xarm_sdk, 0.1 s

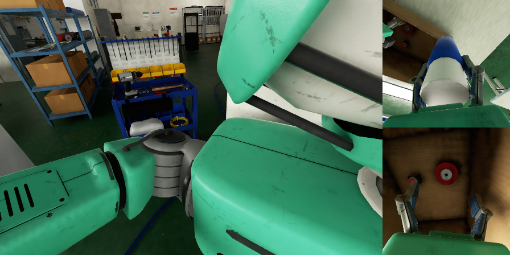R 451 -53 138, 0 0 -100, -50 87 0, 95. L 536 166 386, 0 -1 -100, 0 100 -1, 59. Base. Camera 190 -132 555, -71 -42 -56, -49 87 -3
right.set_servo_cartesian([451.2, -53.2, 138.2, -179.9, -0.4, -150.3])
right.set_gripper_position(699)
left.set_servo_cartesian([535.5, 165.5, 385.9, -179.6, 0.3, -179.9])
left.set_gripper_position(430)
base.move(0.0, 0.0, 0.0)

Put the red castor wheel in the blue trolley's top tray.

right.set_servo_cartesian([450.8, -53.0, 104.0, -180.0, -0.1, -150.3])
left.set_servo_cartesian([522.0, 196.2, 392.6, -179.8, 0.0, -179.9])
left.set_gripper_position(359)
base.move(0.0, 0.2, 0.0)
